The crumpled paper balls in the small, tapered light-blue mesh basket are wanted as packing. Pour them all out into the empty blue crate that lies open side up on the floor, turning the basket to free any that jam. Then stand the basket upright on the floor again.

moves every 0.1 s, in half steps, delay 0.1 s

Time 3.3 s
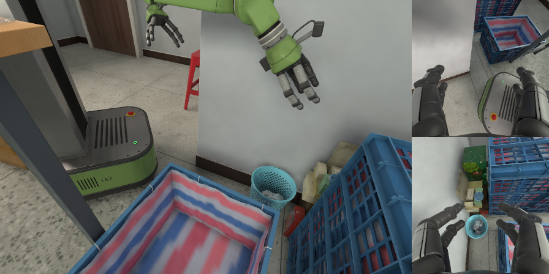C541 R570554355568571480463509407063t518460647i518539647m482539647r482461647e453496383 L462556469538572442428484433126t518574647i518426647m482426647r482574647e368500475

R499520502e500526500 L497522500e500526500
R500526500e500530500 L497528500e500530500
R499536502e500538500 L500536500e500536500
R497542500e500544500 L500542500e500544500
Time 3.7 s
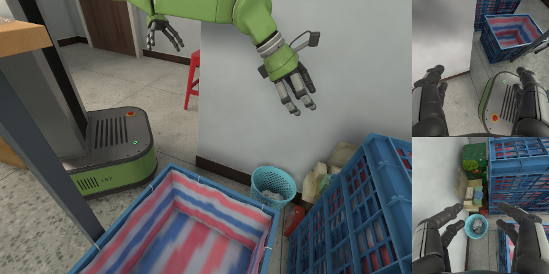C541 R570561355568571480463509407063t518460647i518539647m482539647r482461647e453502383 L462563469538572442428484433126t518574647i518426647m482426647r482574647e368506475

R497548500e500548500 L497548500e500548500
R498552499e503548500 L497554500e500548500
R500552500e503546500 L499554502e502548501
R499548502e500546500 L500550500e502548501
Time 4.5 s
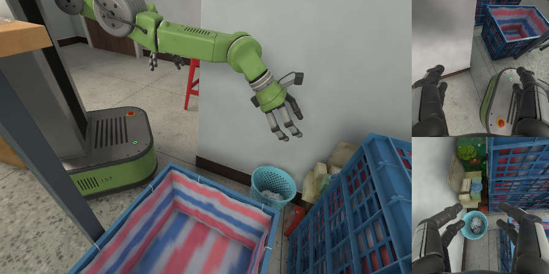C541 R569582355568571480463509407063t518460647i518539647m482539647r482461647e453522383 L462584469538572442428484433126t518574647i518426647m482426647r482574647e368526475

R500542500e500546500 L500544500e500546500
R499544502e500546500 L500544500e500546500
R497544500e500546500 L500546500e500546500
R497546500e500546500 L497546500e500546500
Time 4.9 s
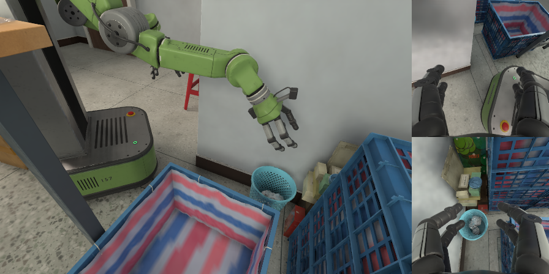C541 R569592356568571480463509407063t518460647i518539647m482539647r482461647e453532383 L462594469538572442428484433126t518574647i518426647m482426647r482574647e369536475

R500542500e500546500 L497542500e500546500
R500542500e500546500 L499542502e500546500
R500542500e500546500 L500544500e500546500
R497544500e500546500 L498546499e500546500
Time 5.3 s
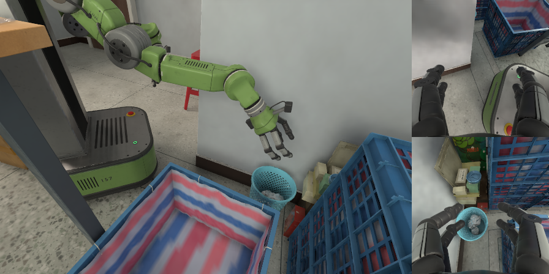C541 R570602355568571480463509407063t518460647i518539647m482539647r482461647e453542383 L462604469538572442428484433126t518574647i518426647m482426647r482574647e369546475

R499544502e500544500 L498546499e500544500
R499540502e500542500 L499542502e500544500
R500540500e500542500 L499542502e500544500
R498540499e500544500 L500542500e500544500
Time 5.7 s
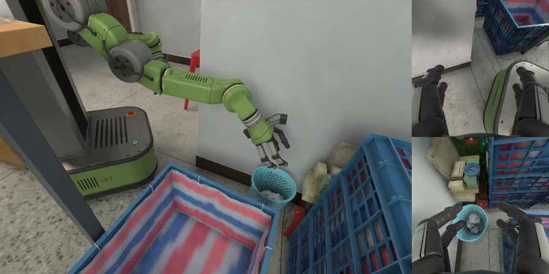C541 R570611356568571480463509407063t518460647i518539647m482539647r482461647e453552383 L462613469538572442428484433126t518574647i518426647m482426647r482574647e369556475

R498542499e500544500 L500542500e500542500
R499542502e500544500 L499544502e500542500
R499540502e500544500 L497542500e500544500
R500542500e500544500 L498544499e500544500
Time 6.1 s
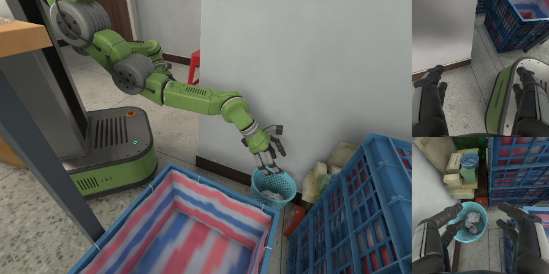C541 R569621356568571480463509407063t518460647i518539647m482539647r482461647e453561383 L462623469538572442428483433126t518574647i518426647m482426647r482574647e369565475

R498542499e500544500 L500542500e500544500
R498542499e500544500 L500542500e500544500
R500538500e500542500 L500540500e500544500
R499540502e500542500 L497542500e500544500
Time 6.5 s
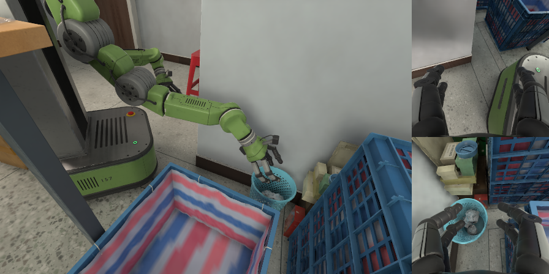C541 R570630355568571480463509407063t518460647i518539647m482539647r482461647e453570383 L462632469538572442428483433126t518574647i518426647m482426647r482574647e369574475

R499538502e499542502 L499538502e500542500
R499532502e497542500 L500532500e500540500
R500522500e497536500 L500524500e500534500
R498516499e500524500 L500518500e500522500
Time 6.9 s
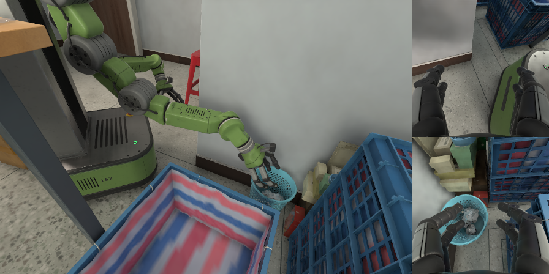C541 R569637356568571480463509407063t518460647i518539647m482539647r482461647e452579383 L462639469538572442428483433126t518574647i518426647m482426647r482574647e368583475

R500508500 L500510500e500510500
hold
hold
hold
R498500499 L499498502
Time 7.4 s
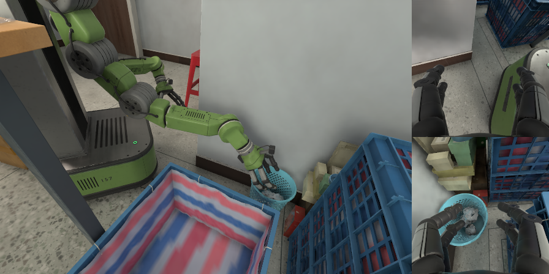C541 R570639356568571480463509407063t518460647i518539647m482539647r482461647e453580383 L462641469538572442428483433126t518574647i518426647m482426647r482574647e368584475

R498506499e500506500 Le498506499
R500514500e500516500 Le498514499
R499522502e500526500 Le498522499
R499528502e500532500 Le498528499
